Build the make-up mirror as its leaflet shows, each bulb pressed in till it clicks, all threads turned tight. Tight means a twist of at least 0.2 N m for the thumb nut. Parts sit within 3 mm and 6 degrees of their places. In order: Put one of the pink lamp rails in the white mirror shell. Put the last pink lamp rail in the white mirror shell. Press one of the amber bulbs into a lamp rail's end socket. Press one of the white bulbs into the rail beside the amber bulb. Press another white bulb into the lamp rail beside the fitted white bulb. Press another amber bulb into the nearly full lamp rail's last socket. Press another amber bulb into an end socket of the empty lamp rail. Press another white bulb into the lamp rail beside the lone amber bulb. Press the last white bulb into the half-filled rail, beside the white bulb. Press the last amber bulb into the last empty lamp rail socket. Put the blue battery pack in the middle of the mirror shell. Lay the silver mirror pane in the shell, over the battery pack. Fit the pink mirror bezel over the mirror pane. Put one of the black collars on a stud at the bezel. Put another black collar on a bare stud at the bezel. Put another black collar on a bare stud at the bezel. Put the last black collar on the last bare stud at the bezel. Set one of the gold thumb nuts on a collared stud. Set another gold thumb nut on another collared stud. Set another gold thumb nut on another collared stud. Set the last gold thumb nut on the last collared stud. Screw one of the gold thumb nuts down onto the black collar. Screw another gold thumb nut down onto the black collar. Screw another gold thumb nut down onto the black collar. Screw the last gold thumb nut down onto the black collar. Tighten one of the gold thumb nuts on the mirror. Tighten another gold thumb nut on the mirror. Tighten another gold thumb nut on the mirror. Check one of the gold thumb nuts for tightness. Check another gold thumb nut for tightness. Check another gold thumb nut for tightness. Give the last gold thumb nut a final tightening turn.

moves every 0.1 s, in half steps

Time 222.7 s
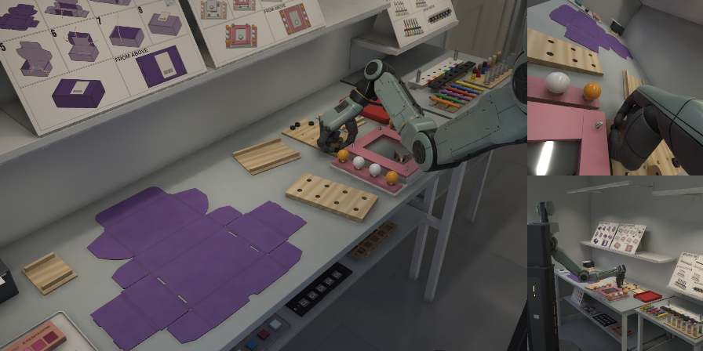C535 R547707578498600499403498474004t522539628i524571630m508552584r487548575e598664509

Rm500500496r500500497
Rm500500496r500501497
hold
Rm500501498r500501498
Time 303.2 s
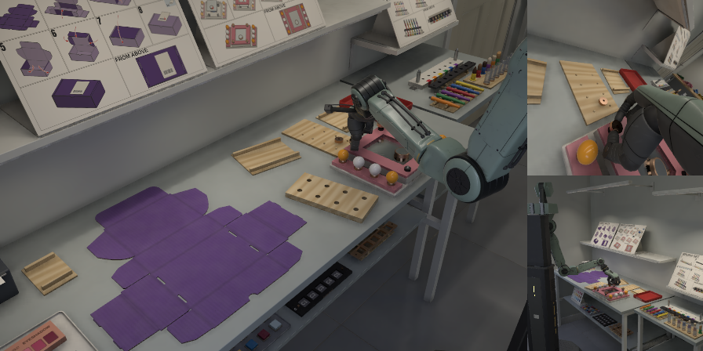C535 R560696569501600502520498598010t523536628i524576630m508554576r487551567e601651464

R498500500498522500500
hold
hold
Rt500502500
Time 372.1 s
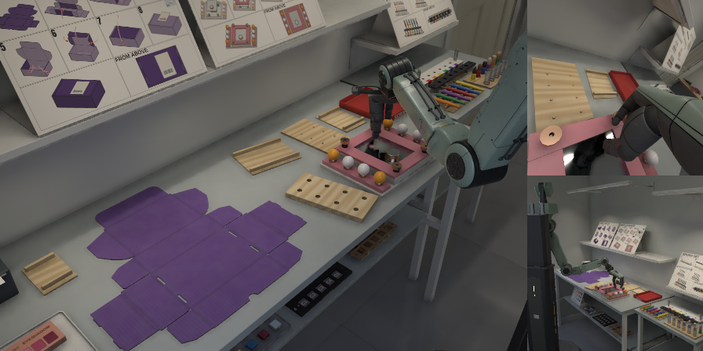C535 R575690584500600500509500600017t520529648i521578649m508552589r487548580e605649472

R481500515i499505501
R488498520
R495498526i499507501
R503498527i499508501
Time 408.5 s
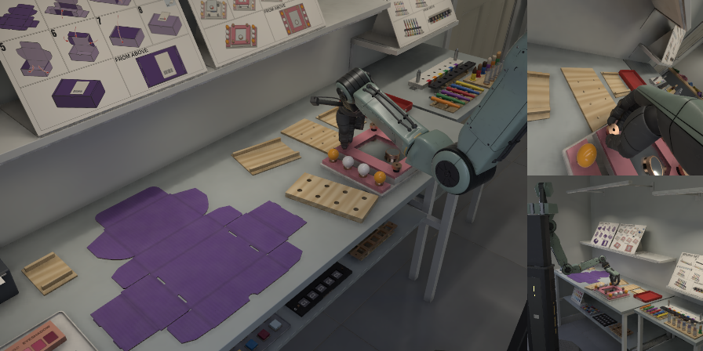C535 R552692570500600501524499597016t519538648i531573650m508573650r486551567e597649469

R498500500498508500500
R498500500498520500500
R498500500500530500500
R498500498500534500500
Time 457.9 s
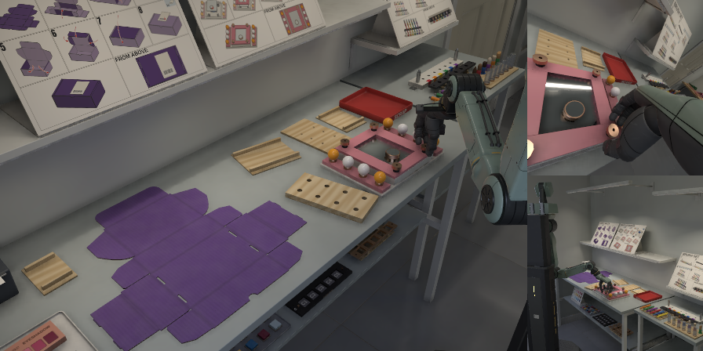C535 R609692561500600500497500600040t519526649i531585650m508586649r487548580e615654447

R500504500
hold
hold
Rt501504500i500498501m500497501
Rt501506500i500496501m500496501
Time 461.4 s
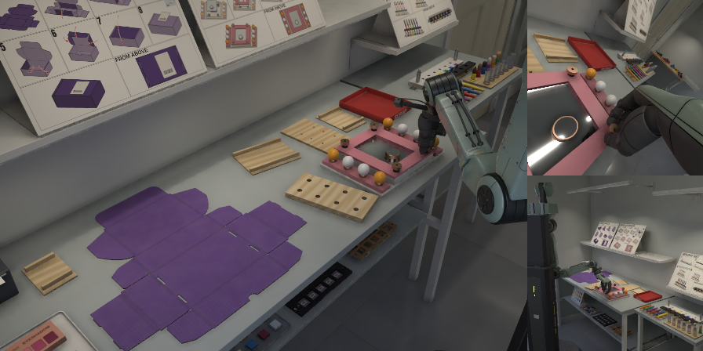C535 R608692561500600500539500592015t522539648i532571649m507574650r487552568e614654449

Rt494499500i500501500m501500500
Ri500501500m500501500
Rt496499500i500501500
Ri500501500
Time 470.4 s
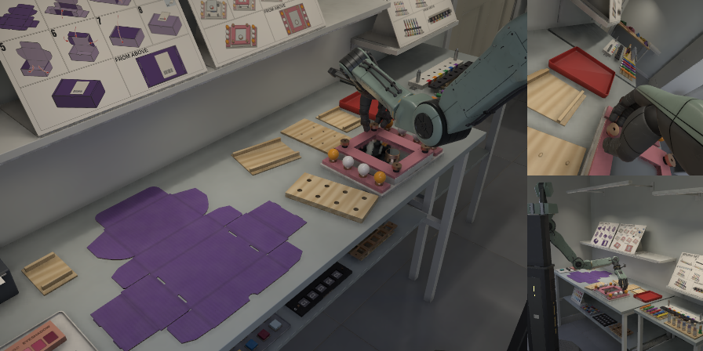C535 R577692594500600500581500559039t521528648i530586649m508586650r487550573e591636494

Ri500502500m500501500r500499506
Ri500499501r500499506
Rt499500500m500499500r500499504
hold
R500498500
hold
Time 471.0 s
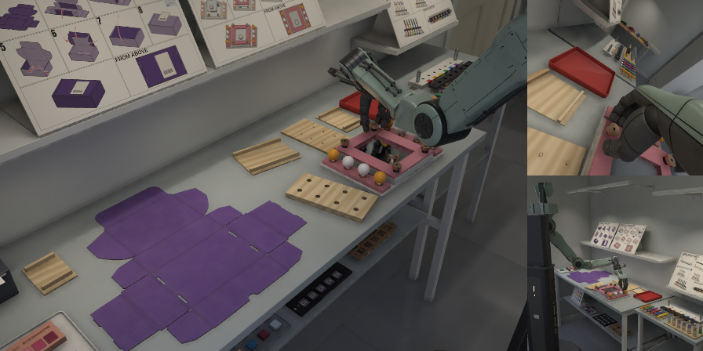C535 R577692594500600500581500559040t520527649i531586650m508586650r487548579e591636494

R500494500
R500480500
R496470497500496500500
R488472488500488500500
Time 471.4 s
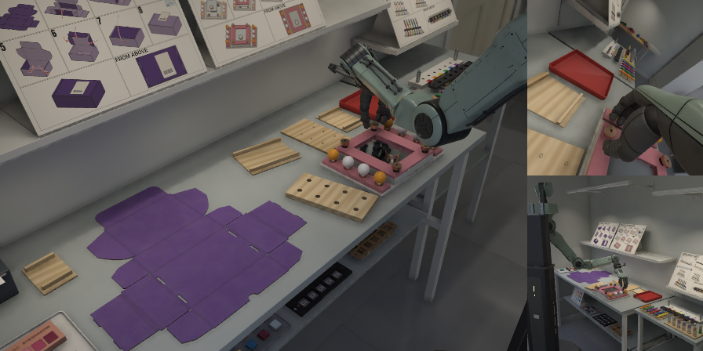C535 R577688594500600500580500560040t519527649i531586650m508586650r487548579e591636494

R478480477500478500500
R469490472500472500500
R465498469500468500500
R463500468500466500500
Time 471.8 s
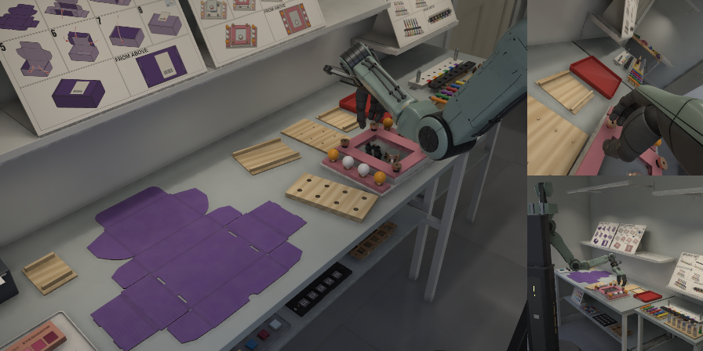C535 R571686588500600500566500575040t519527649i531586650m508586650r487548579e592641486

R464500467500466500500
R464500467500466500500
R466502467500466502500
R467500471500466502500
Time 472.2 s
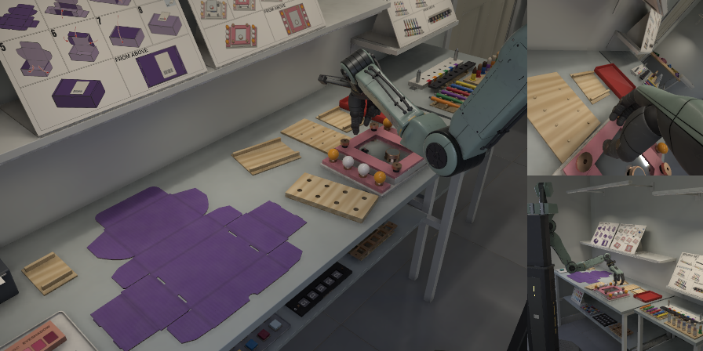C535 R563686580500600500544500590040t519527649i531586650m508586650r487548579e595645478

R470500474500464500500
R474502477500464500500
R478502479500468502500
R478502479500472502500
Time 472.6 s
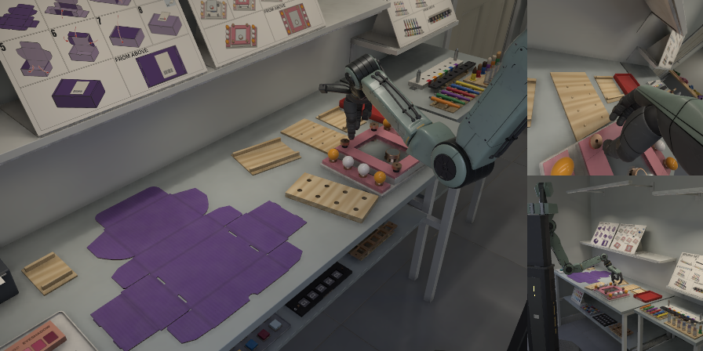C535 R557686575500600500519500598040t519527649i531586650m508586650r487548579e597648472

R476504479500476502500
R476510477
R481510482
R490506490
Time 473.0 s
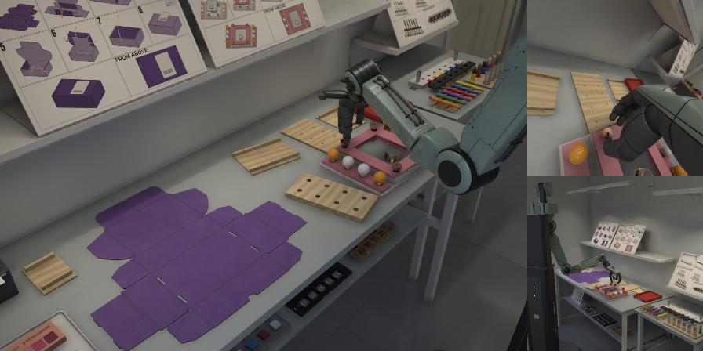C535 R552687571500600500509500600040t519527649i531586650m508586650r487548579e598649468

hold
hold
hold
hold
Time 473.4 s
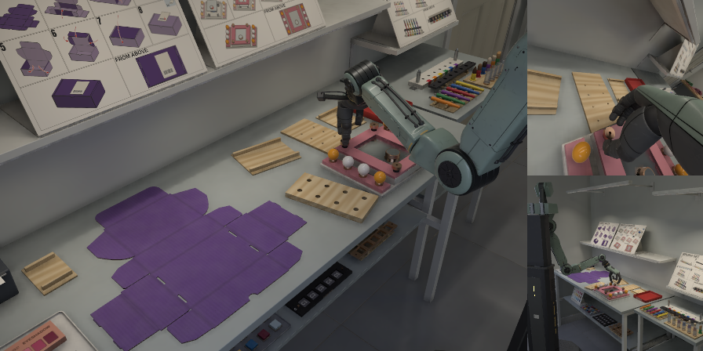C535 R552688570500600500509500600040t519527649i531586650m508586650r487548579e598649468

hold
hold
R500504500500508500500
R500508498500518500500
R500510498500522498500
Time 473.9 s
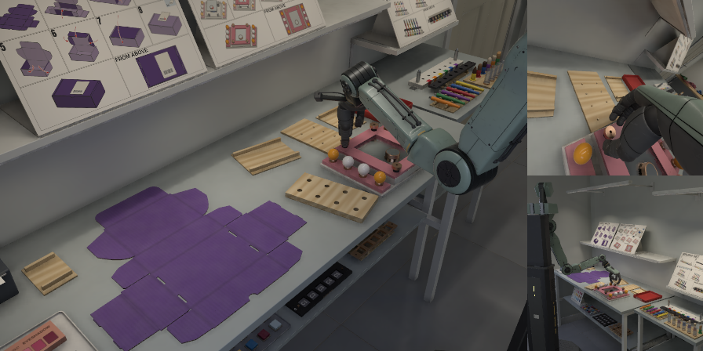C535 R552689570500600500518500598040t519527649i531586650m508586650r487548579e598649469

R500510498500524498500
R500514498500516500500
R500516500
R500512500
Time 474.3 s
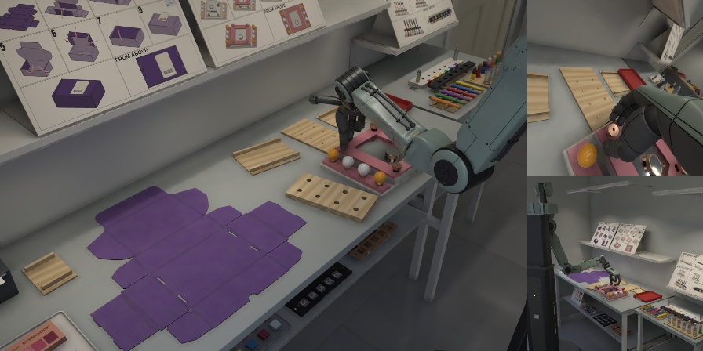C535 R552692570500600500527500596040t519527649i531586650m508586650r487548579e596648469

hold
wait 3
Rt500503500i500496500m500497500
Rt500504500i500494500m500496500
Rt500504500i500494500m500496500
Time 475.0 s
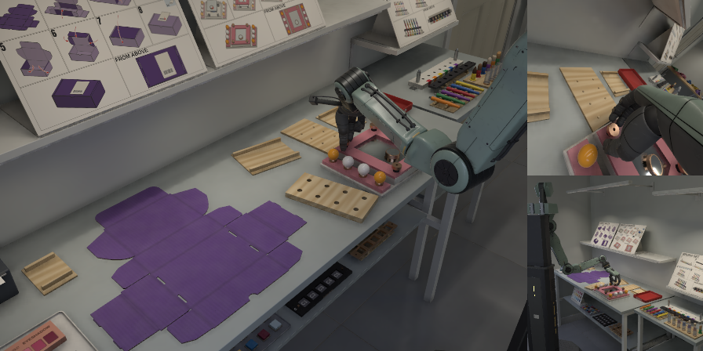C535 R552692570500600500527500596035t520529648i531582650m508583650r487548579e596648469

Rt500504500i500494500m500496500
Rt500504500i500494500m500496500
Ri500494500m500496500
Rt500504500i500494500m500496500
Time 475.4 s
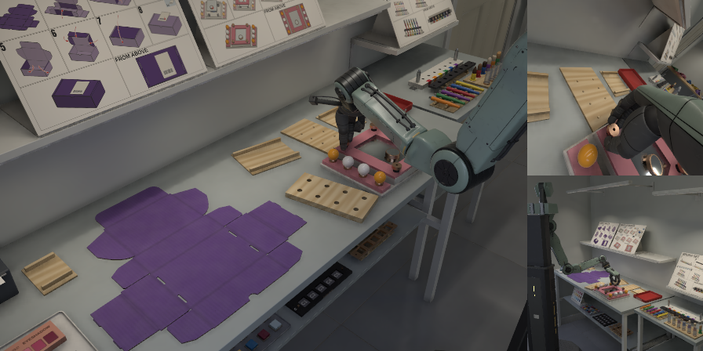C535 R552692570500600500527500596024t520534649i531576651m508578650r487548579e596648469

Rt500504500i500499499m500496500
Rt500504500i500500499m500496500
Rt499500500i500497499m500501500
Rt501510497i499491498m500496498r500500499
Rt502520494i498486497m499491496r500500496
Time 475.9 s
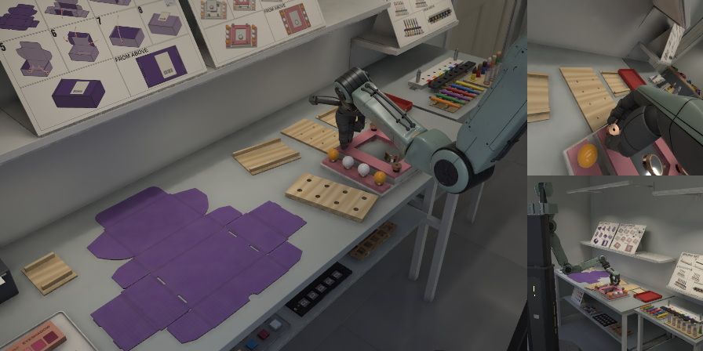C535 R552692570500600500527500596019t520537649i531574650m508576650r487548579e596648469

R500500498500506500500t502521493i498487496m499489496
R500500498500518500500t502521493i497486496r500500496
R500500500500524500500t502523492i497485495m500489496r500500497
R500500500500526500500t504525491m500488495r500500497
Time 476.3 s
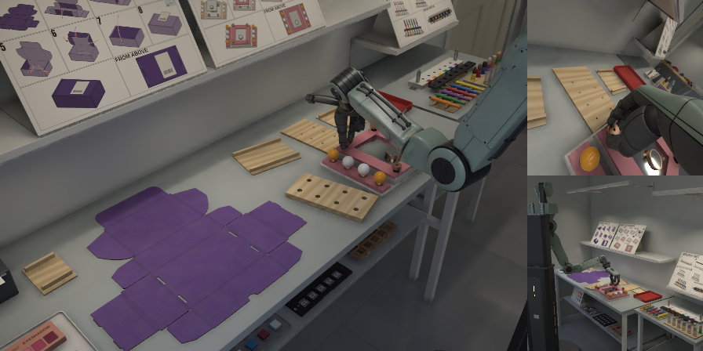C535 R552692570500600500537500593017t518538648i531572650m508575649r487548574e594648470

R500500498498528500500t505527490i497484494m500487494r500501497
R500500498498528500500t507529489i497483494m499485494r500501497
R500500498500522498500m499485493r500501497
Rt509529489r500501497
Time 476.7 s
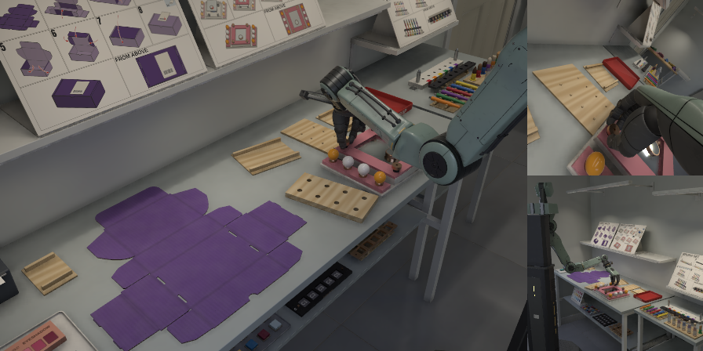C535 R552692570500600500554500584015t515539648i533571650m508574649r487550570e591646473

hold
hold
R502500500498508500500t510529489i495483493r500502499
R502500500498516500500
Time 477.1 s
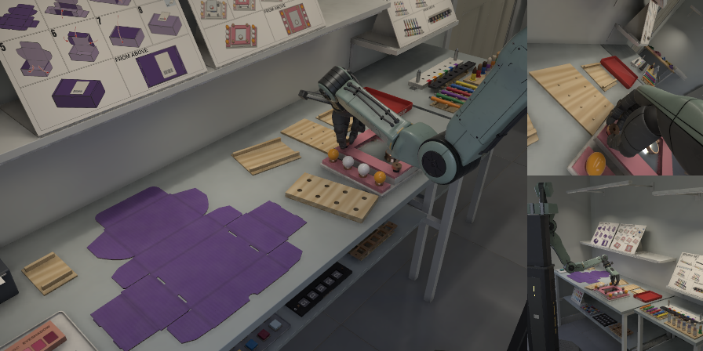C535 R552692570500600500556500583015t516539648i533572650m508574649r487551568e590645474

R500500500500518500500
R502498498500516500500t512529489
R502498498
hold
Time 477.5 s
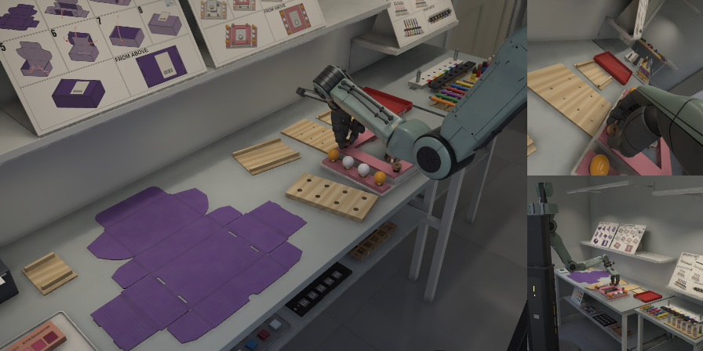C535 R552692570500600500564500577015t515539648i532571650m508575649r487552567e588644476

R502500498500502500500t513530489
hold
hold
R500500500500500500500
hold
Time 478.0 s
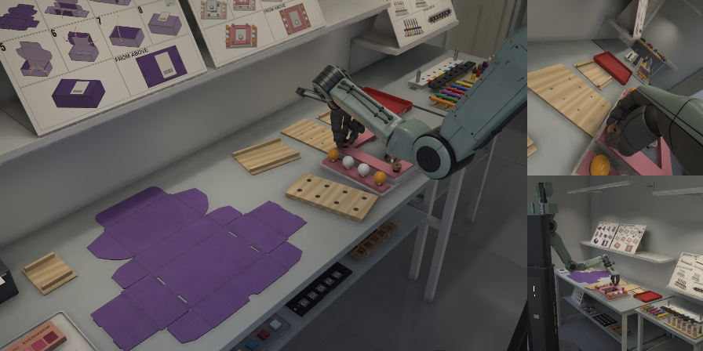C535 R552692570500600500564500577015t522539648i532570650m507575649r487552567e588644476

hold
Rt505529488m500485493
R500500500500500500500
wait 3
Rt504527490i496486495m499485494
Rt502513496i498493498m500493497
R503498496498502500500t501500500i501500500m501500500
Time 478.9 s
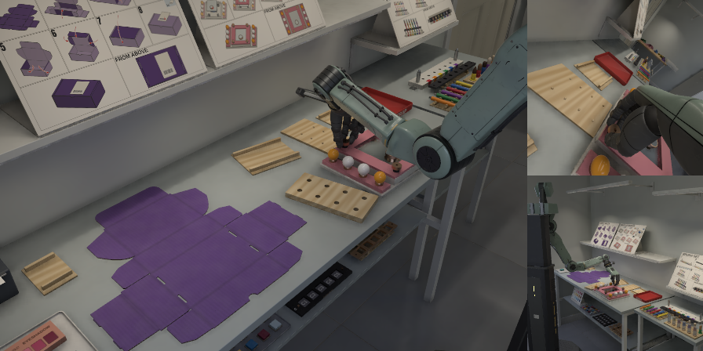C535 R552692570500600500564500577016t521538648i532571650m507575649r487552567e588644476

R505498497498504500500t501499500i501500500m501500500
Ri500500499m500500499
Rt500500499i499500500m500501500
Rt500499500i499501500
Rt500496500i499505500m500505500r500499501
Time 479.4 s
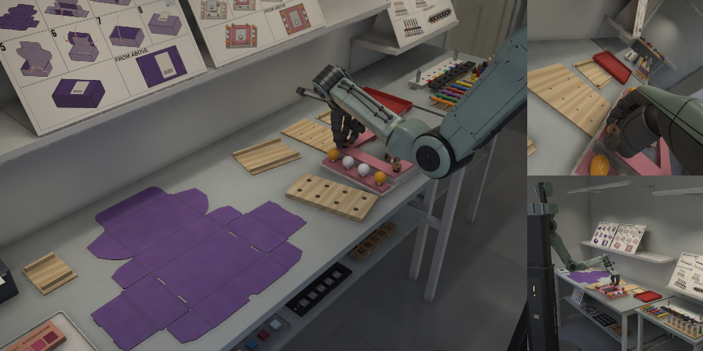C535 R552692570500600500565500576021t522536648i533574650m508577650r487552567e588644476

R500500498t499491500i500512499m500509500r500498506
Rt498491500i499514499m500509500r500497508
Ri498508499m500505500r500497508
Rt499498500i499502500m500501500r500499506
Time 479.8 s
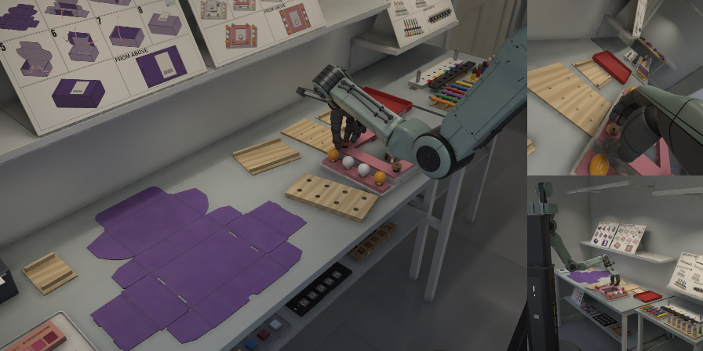C535 R552692570500600500565500576041t520527648i531587649m508587650r487549575e588644476

Rm500499500r500500504
Ri500499501
hold
hold
hold
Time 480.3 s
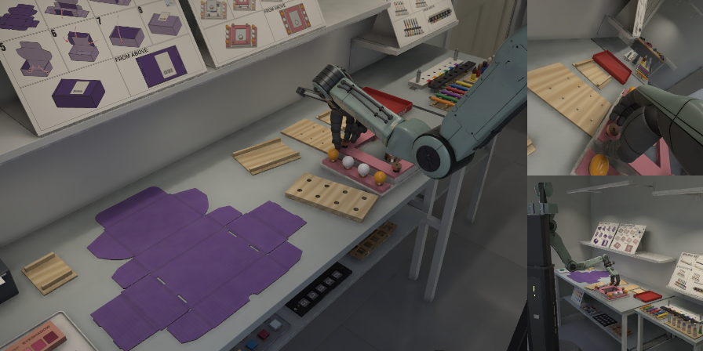C535 R552692570500600500565500576041t520526648i531586650m508586649r487549579e588644476

R500488500
R502470498
R511466488500492500500
R526476472500480500500
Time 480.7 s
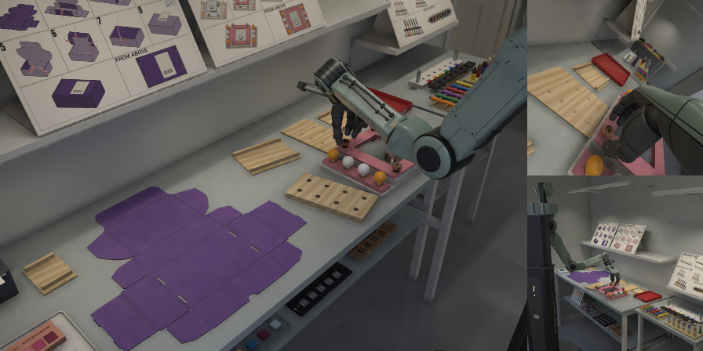C535 R553687569500600500563500578041t520526648i531586650m508586649r487549579e589645475

R539488459500472500500
R546494450500466500500
R551500445500464500500
R551502445500462500500
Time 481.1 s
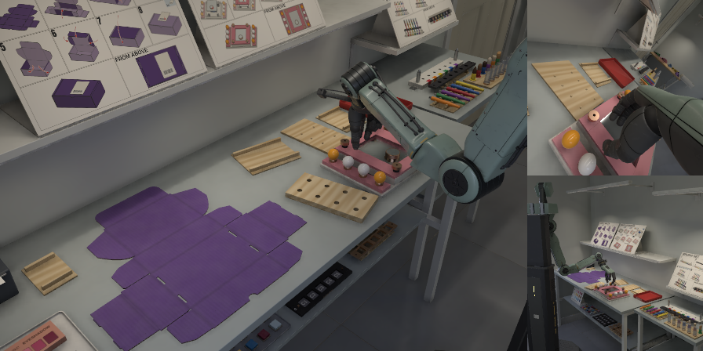C535 R563685559500600500542500591041t520526648i531586650m508586649r487549579e601651461

R549502444500462500500
R549500444500464500500
R546500450500464500500
R541502455500464500500
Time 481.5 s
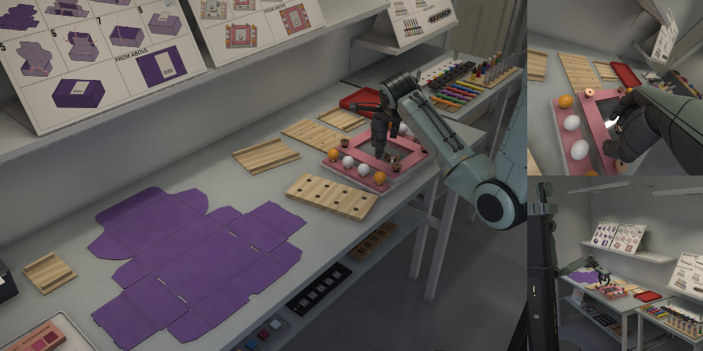C535 R573685547500600500515500599041t520526648i531586650m508586649r487549579e613654445

R536504462498466500500
R531504467498468500500
R528506471500478500500
R526510472
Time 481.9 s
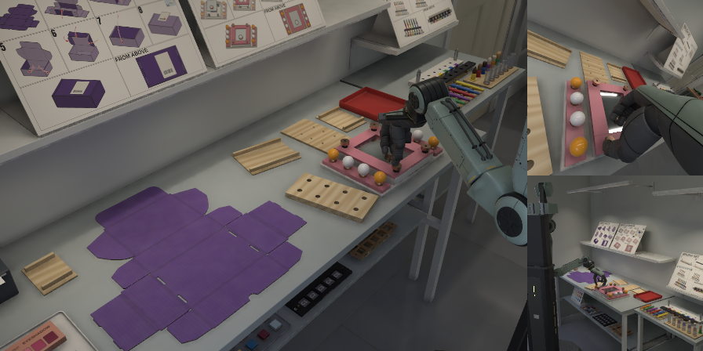C535 R581686540500600500492500600041t520526648i531586650m508586649r487549579e618654433

R518510479
hold
hold
hold
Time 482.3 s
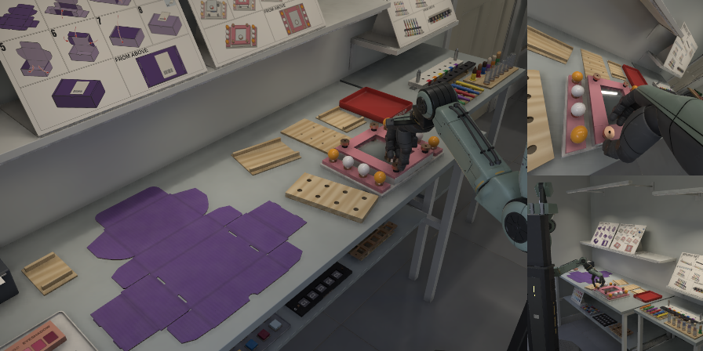C535 R583688537500600500492500600041t520526648i531586650m508586649r487549579e619653430

hold
R500500498
hold
hold
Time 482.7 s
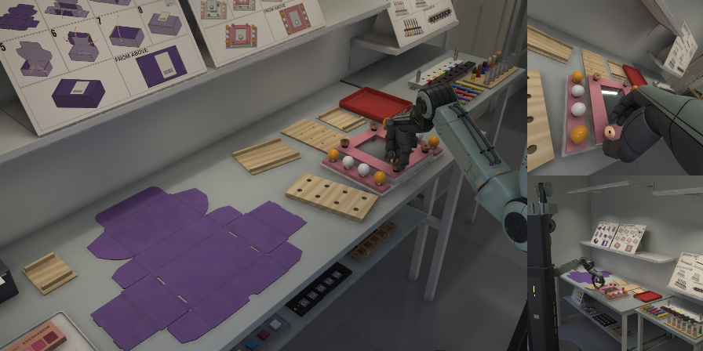C535 R583688537500600500492500600041t520526648i531586650m508586649r487549579e619653430

hold
R500504500500508500500
R500508500500518500500
R500510500500524500500
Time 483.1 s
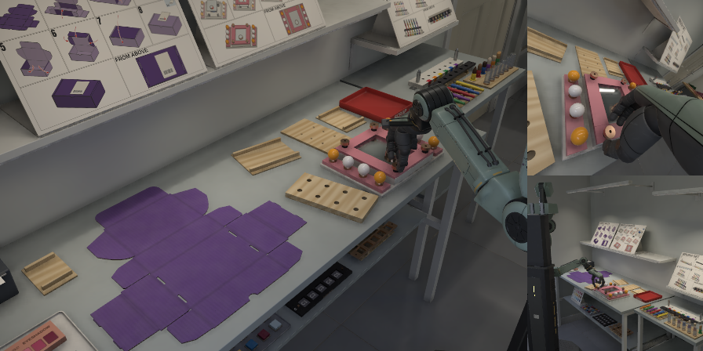C535 R583689537500600500501500600041t520526648i531586650m508586649r487549579e620653430

R500510500500526500500
R500516498500518500500
R498518498
R500512500
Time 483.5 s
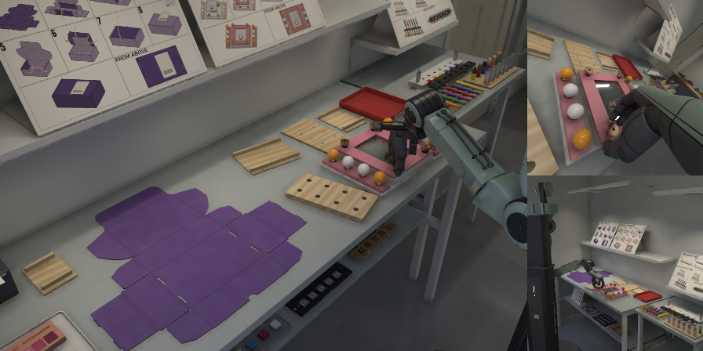C535 R583692537500600500511500599041t520526648i531586650m508586649r487549579e620653430

R500504500
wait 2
Ri500498500m500499501
Rt499504501i500494500m500496501
Rm500495500
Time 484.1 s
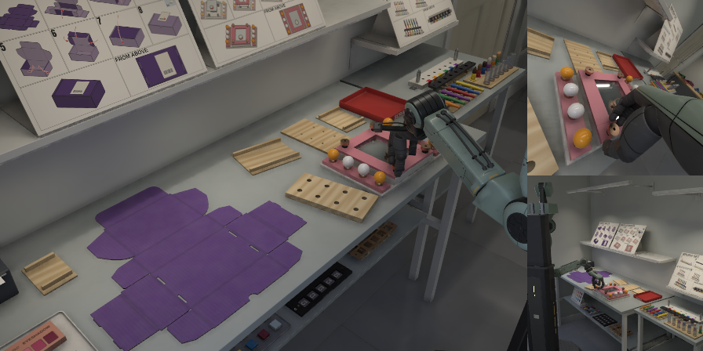C535 R583692537500600500511500599038t520527648i531583650m508584650r487549579e620653430

Rt500504500i500494499m500494499
Rt500506500i500494500m500494500
Rm500495500
Rt500505500i500496500m500495500
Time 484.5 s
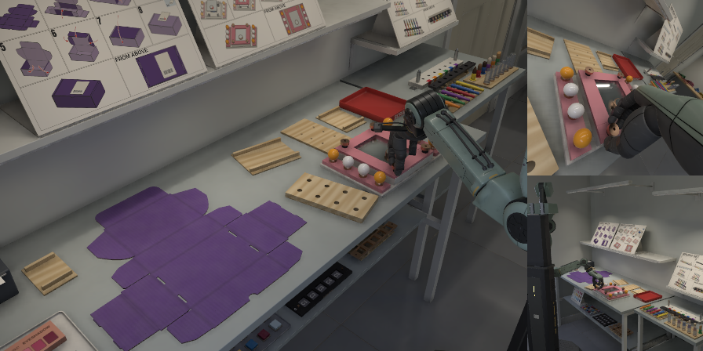C535 R583692537500600500511500599024t519534649i531577650m508577650r487549579e620653430

Rt500505500i500501500m500499500
Rt500505500
Rt500501500i500498500m500499500
Rt501511497i499492498m500492497r500500499
Rt502522492i498486496m499487494r500500496
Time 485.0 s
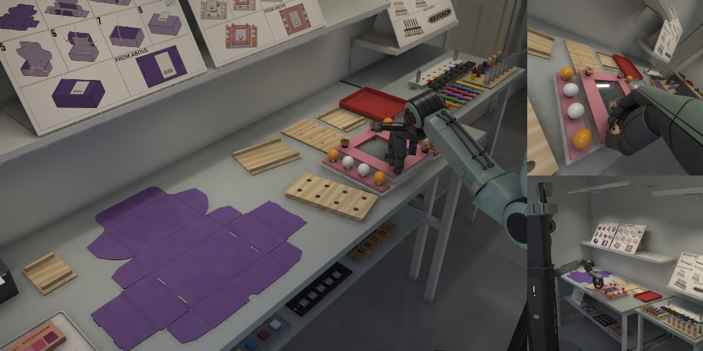C535 R583692537500600500511500599019t520538649i531576650m508576650r487549579e620653430

R500500500498502500500t503530488i497483494m499483492
R500500500500512500500r500500496
R500500500500522500500t502523492i498487496m500487495r500500497
R500498500500526500500t503520493i498489497m500488496r500500497
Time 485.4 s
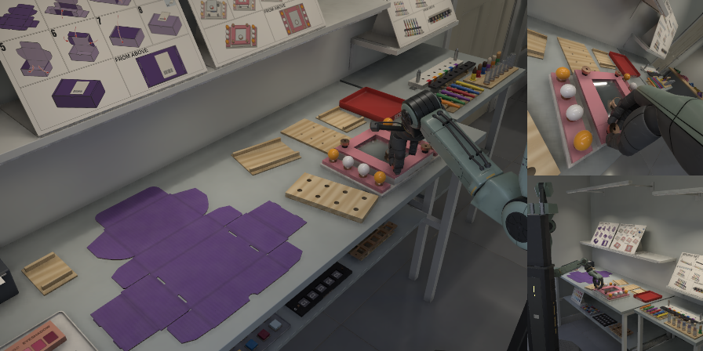C535 R583692537500600500519500598016t518539648i531574650m508575650r487549574e620653431

R500500500500528500500t504522492i498488496m500487495r500501497
R500500500500528500500t505525491i498487496m499485494r500501497
R502500498498526500500t507529489i498486495m499483493r500501497
R502500498498516500500t508530488i497486495m499482492r500501497
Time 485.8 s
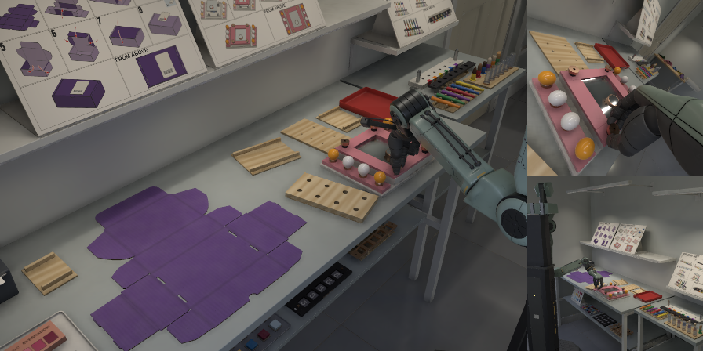C535 R583692537500600500539500592016t516539648i532573650m508575650r487550570e619654435

hold
Rr499501498
hold
R500498500500502500500
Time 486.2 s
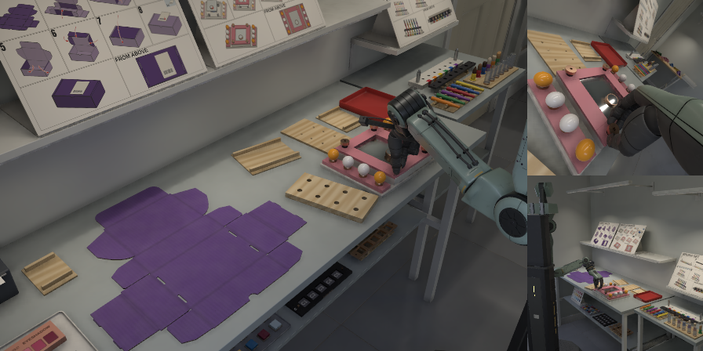C535 R583692537500600500541500591016t516539648i532573650m509575650r486551567e618654436

R500498500500508500500t509530489i497485495r500501500
R500500500500514500500
R500500500500516500500
R500498500500516500500t511530488
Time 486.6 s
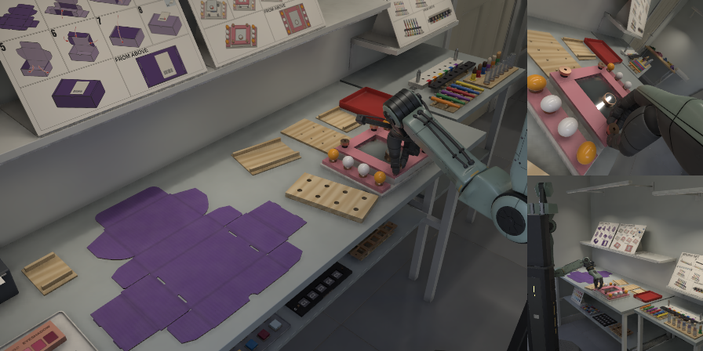C535 R583692537500600500549500587015t516539648i533573650m509575650r486552567e618654437

hold
R500500500498504500500
hold
R500498500500502500500
hold
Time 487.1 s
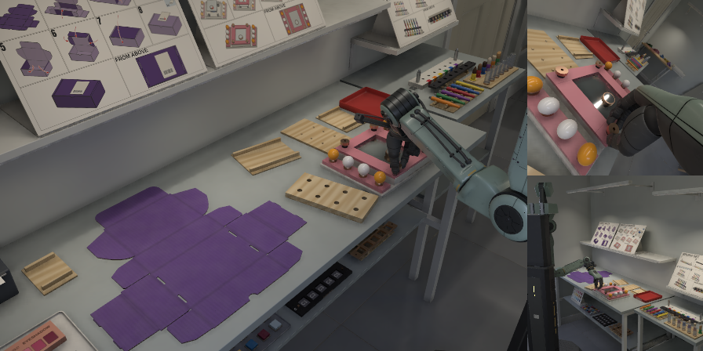C535 R583692537500600500552500586015t517539648i533573650m509575650r486552567e617654438

hold
R500500500500508500500t512530488i495485494
R500500500500514500500
R500500500500516500500
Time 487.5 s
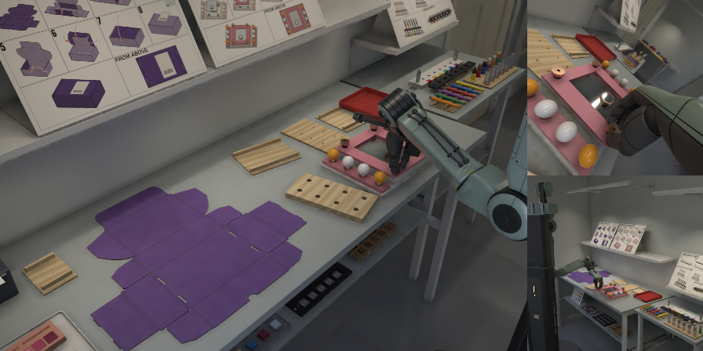C535 R583692537500600500557500582016t518539648i531574650m509574650r486552567e616654439

R500500500500516500500
R500498500498512500500
hold
hold
